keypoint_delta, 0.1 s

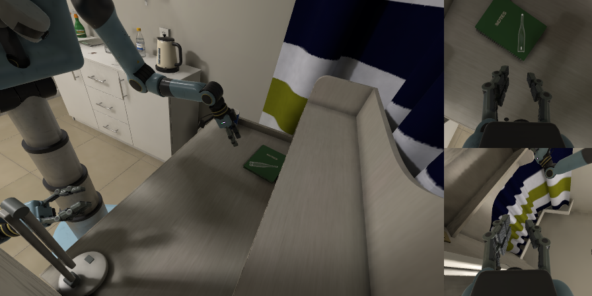R -308 469 319, 89 -33 32, -44 -44 78, 30. L 118 511 676, 51 86 -2, -4 1 -100, 37. Camera 644, 8 63 77, 99 -12 0

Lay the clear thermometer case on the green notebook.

done
